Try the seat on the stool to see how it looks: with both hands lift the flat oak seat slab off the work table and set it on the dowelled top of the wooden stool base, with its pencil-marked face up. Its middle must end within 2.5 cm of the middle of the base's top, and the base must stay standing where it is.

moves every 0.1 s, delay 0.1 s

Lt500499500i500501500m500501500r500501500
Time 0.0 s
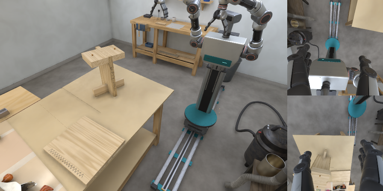C540 R534592639500600500584500445126t500425645i523574647m500574647r477574647e608576642 L636603564500600500416500555126t500576645i523426647m500426647r477426647e713578569

R495500499501501502500t500506500i500494500m500494500r500494500 L499502499500499501500t500494500i500506500m500506500r500506500
R488499498502502506500t500511500i500489500m500489500r500489500 L497504496499498503500t500488500i500512500m500512500r500512500
R479498495504503510500t500511500i500489500m500489500r500489500 L495507493498496505500t500488500i500512500m500512500r500512500e508500491
R471497492507505514500t500509499i500490499m500490499r500490499 L493511491498494507500t500490500i500511500m500511500r500511500e511501485
R463496489510507518500t500507499i500489499m500489499r500489499 L491514487498493510500t500493500i500511500m500511500r500511500e514501482
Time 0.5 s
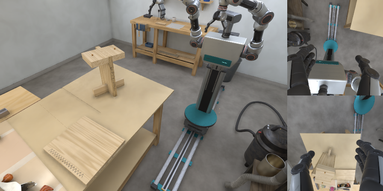C540 R526591638489599505581512442110t500435646i523562647m500562647r477562647e607577640 L634605562494600498414496551108t500564645i523438647m500438647r477438647e715577567

R457497486512509521500t500506500i500496500m500496500r500496500 L489516485498493512500t500494500i500504500m500504500r500504500e517502479
R456498485514510523500t500506500i500495500m500495500r500495500 L488518484499493513500t500494500i500504500m500504500r500504500e517504475
R458499484515511524500t500501500i500498500m500498500r500498500 L487519484500494513500t500498500i500500499m500500499r500500499e516508470
R460501483516511524500t500504501i500493500m500493500r500493500 L487519485501496514500t500496501i500505500m500505500r500505500e516510470
R463503483517511523500t500499500i500498500m500498500r500498500 L487519486503497515500t500501499i500502500m500502500r500502500
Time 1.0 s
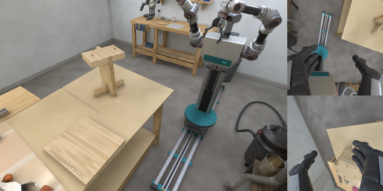C540 R503590632456583535556556438095t500442645i523554646m500554646r477554646e601584627 L627615554472596495411476540094t500557646i523446647m500446647r477446647e723580554

R466505483518510522500t500504500 L486520487505499515500t500498499i500501500m500501500r500501500
R469507483519509522500t500512500i500496500m500496500r500496500 L485522488506500514500t500489499i500506500m500506500r500506500
R473509483520508523500t500503499i500501500m500501500r500501500 L484523488508502514500t500498499i500499500m500499500r500499500
R476510483521507523500t500501499 L484524487510504515500t500495500i500502500m500502500r500502500
R480511483522505522500e496542464 L484525486511504514500t500503500i500497500m500497500r500497500
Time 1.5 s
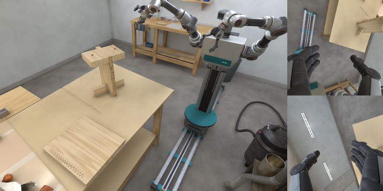C540 R485593624439542567515590458085t500448645i523550647m500550647r477550647e596601606 L618626547447585506422449535084t500552645i523450647m500450647r477450647e731587538

R483511482523503521500 L485526486512505513500
R486511483524501520500 L487526486513506513500
R489511483524500519500 L489526485514505513500
R492510481525498518500 L491526483514504512500
R495510480526497517500 L494526483514504511500e505550470
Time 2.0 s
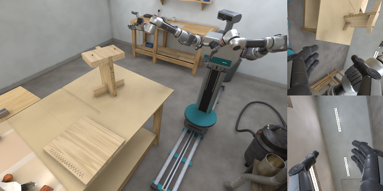C540 R476598615436485575479598501089t500446645i523552647m500552647r477552647e593627589 L610640540430565530440424525089t500554645i523448647m500448647r477448647e733608517

R498510479526496515500 L497525482514503511500e507552473
R501509478527494513500 L499525481514502510500e509555476
R504509476528494512500 L503525479515501510500e511556480
R507509474529494510500 L506525478515500510500e513557484
R510509473529494508500 L509525478515499509500
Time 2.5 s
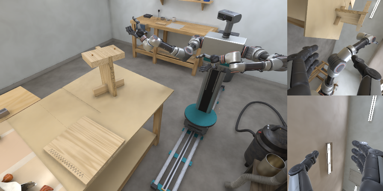C540 R476602601439437548454578543089t500446645i523552647m500552647r477552647e592660582 L609654529422540547456410504089t500554645i523448647m500448647r477448647e737637503

R513509472529494507500 L512524478515498508500
R517509471529495506500 L515522477515497508500
R520509469530496505500 L518521477515497508500
R524508467530497505500 L521519477516496507500
R528508466529498504500 L523518477516495506500
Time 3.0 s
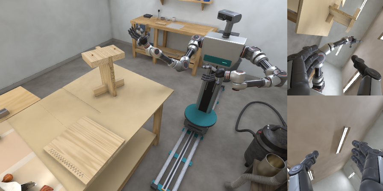C540 R484606583442418500443540572089t500446645i523552647m500552647r477552647e591692588 L617666516415514551470408476089t500554645i523448647m500448647r477448647e747666499

R533508465528499505500 L525516477516495506500
R537508464527500506500 L527514477516495506500
R541509464526501506500 L528512478516494505500e528525510
R544510465525501507500 L529511478516494503500
R547511466523501509500 L530510479517495502500
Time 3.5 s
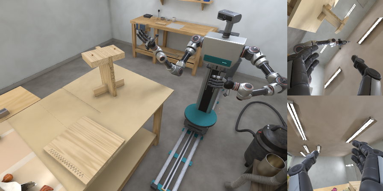C540 R503611562448425459442496582089t500446645i523552647m500552647r477552647e586715607 L632674503410492542482418446089t500554645i523448647m500448647r477448647e763685503

R548512466521501509500e476512544 L530509480517495502500
R549514468520501509500e473505543 L530508480517494501500
R550516470519500510500 L530508480517495500500
R550519472519499511500 L530507480517496499500
R550521473519498511500 L529507481518496498500
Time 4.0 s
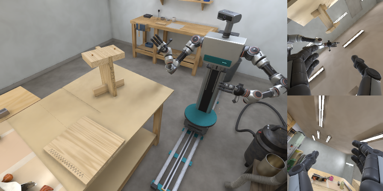C540 R527618546456436436448460575089t500446645i523552647m500552647r477552647e575722628 L647678492406481529489438423089t500554645i523448647m500448647r477448647e778692510

R550524475519497511500e473483531 L528509481518496497500
R549526477519497511500e473478527 L527509481518496497500
R548529479519496511500e474475524 L527510481518496496500
R547531481519496511500e476472519 L526512481517496495500
R545533484520495512500e477470516 L526514480517496495500
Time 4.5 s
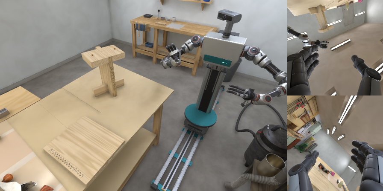C540 R557634530471458414458425551089t500446645i523552647m500552647r477552647e562713643 L664683479403480513493472404089t500554645i523448647m500448647r477448647e792689515

R543534485521493512500 L526514480517497495500
R542535486521492512500 L526514480516497494500
R542536488521492512500 L526515479515496493500
R542535490521490512500 L526516480515496493500
R542534491521489511500 L527516480514497493500
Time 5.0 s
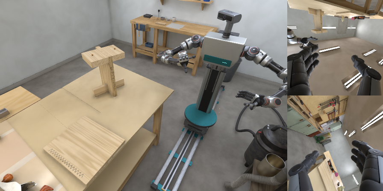C540 R581654522489489401473405513089t500446645i523552647m500552647r477552647e553699647 L678692467401489501498504400089t500554645i523448647m500448647r477448647e800683519

R543533492521488511500e491465488 L527516481513497493500
R544532492520486511500e493465485 L527516482513496493500
R544531493519485511500e496467482 L527516482512496492500
R546529494518484511500e500470477 L527516484511497491500
R547528495517484510500e503468473 L526516485511498491500
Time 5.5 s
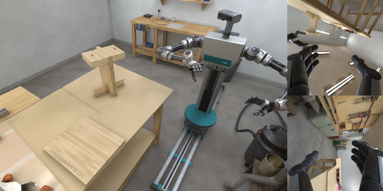C540 R605674517511526404496404474089t500446645i523552647m500552647r477552647e549683639 L694701456400504494507528404089t500554645i523448647m500448647r477448647e805678522

R547528496516483509500 L526515486511497491500
R547527496516483509500 L526514488511497490500
R547527496516483510500 L525514490510498489500
R547527497516483510500 L524514490509497489500
R547528496516483509500 L524514491509497488500
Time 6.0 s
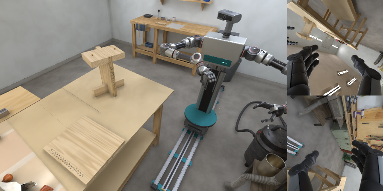C540 R632690514531556423525417450089t500446645i523552647m500552647r477552647e554667622 L708710449404525491519544412089t500554645i523448647m500448647r477448647e808674523

R547529495516484508500 L523513492509497488500
R547529493516485507500 L522512492509497488500
R547529491516487506500 L522512493509496487500
R547530489516488505500 L522511493509495487500
R544528489516490502500e546497462 L520509494508495488500
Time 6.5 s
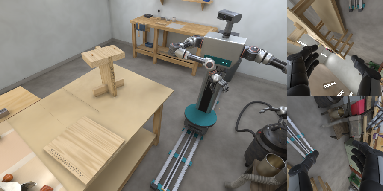C540 R659708510540580455551440439089t500446645i523552647m500552647r477552647e571656598 L721717445413548491537552423089t500554645i523448647m500448647r477448647e809671523

R538525489514493500500 L518508495506496488500
R530521490512496499500 L515506495505496490500
R524518492510498498500 L511504496504496492500
R518514494507499498500 L509503497503497494500
R513510496505499499500 L507501498502498495500
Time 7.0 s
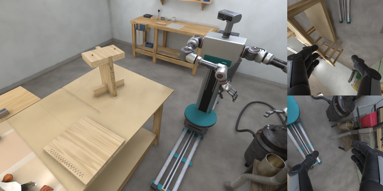C540 R677720505545587480557454432089t500446645i523552647m500552647r477552647e592660582 L730721442424564489552551432089t500554645i523448647m500448647r477448647e808669523

R508506497503500499500 L504501499
R503502499501500499500
hold
R499500500
hold
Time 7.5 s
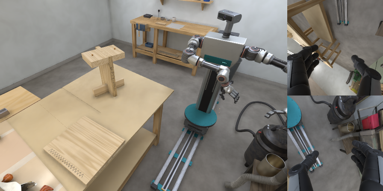C540 R680722504547587484557456431089t500446645i523552647m500552647r477552647e597663579 L731722441426567489555550433089t500554645i523448647m500448647r477448647e808668523

B501500499
B504500496
B508500493
L499500499 B512500489
B516500485
